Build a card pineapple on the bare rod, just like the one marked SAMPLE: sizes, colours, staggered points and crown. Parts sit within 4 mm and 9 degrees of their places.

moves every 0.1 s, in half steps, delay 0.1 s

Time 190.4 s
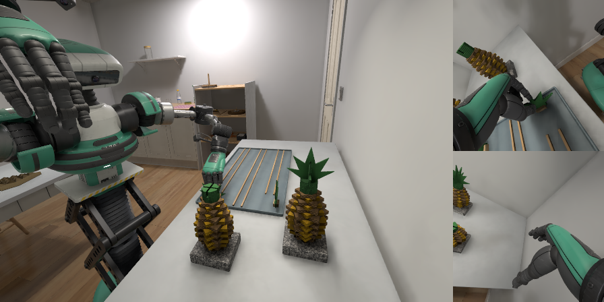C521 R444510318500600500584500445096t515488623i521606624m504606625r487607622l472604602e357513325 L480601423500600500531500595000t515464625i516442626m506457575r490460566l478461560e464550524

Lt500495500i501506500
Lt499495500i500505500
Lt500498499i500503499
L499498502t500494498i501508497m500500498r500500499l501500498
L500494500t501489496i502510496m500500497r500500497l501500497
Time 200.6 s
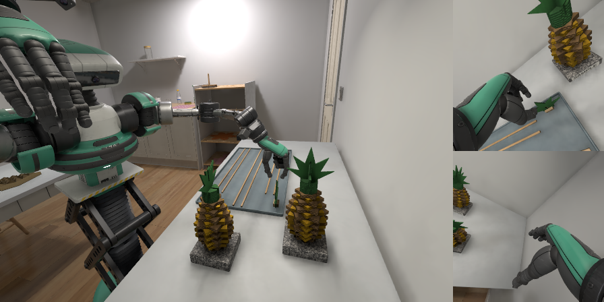C521 R444510318500600500584500445096t515488623i521606624m504606625r487607622l472604602e357513325 L537585414500600501405500530014t515474624i515432625m507456574r490460566l479461560e475543497

L505540494t500495500i500504500
L502538496i500504500
L500524500t500496500i500504500
L497512501t500496500i500504500
Lt500496500i500504500
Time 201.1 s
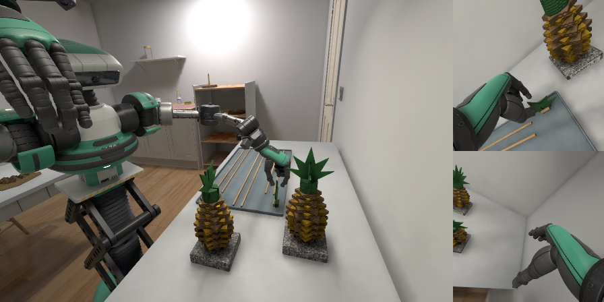C521 R444510318500600500584500445096t515488623i521606624m504606625r487607622l472604602e357513325 L538593413500600501405500531007t515468624i515437625m507456574r490460566l479461560e475545496

L500500500t500496500i501505500
Lt500496500i501505500
Lt500496500i501505500
Lt499496500i500505500
Lt499496500i500505500
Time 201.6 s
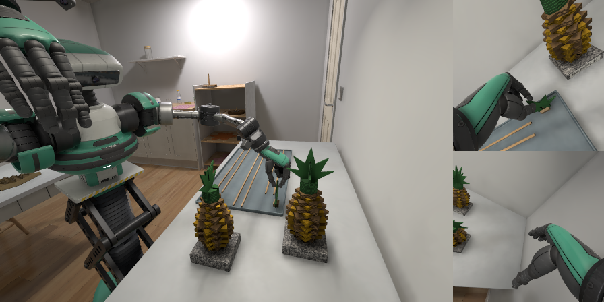C521 R444510318500600500584500445096t515488623i521606624m504606625r487607622l472604602e357513325 L538593413500600501405500531000t515462624i516444626m507456574r490460566l479461560e475546496

Lt500495500i501505500
L500494500t501496498i501504498m500500499l500500499
L500478500t501492497i501508497m500500497r500499498l500500498
L498456499498504499500t502489495i502511495r500500497l501500497
L493426497499512497500t501489496m500500497
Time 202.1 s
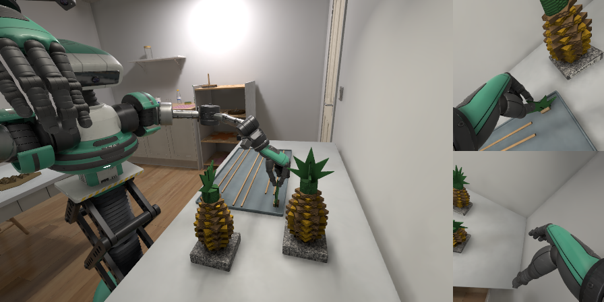C521 R444510318500600500584500445096t515488623i521606624m504606625r487607622l472604602e357513325 L538590413500600500405500531000t515461624i516446626m507456573r490460565l479461559e475544496

L487406494501522494500t501489496i502511495m500500497r500500497l501499497e501464512
L482394487502530490500i501511496m500500497r500500497
L474396481503536488500m500500497l500500498
L462400473503538488500m500500497r500500497l500500498
L455408468503540488500
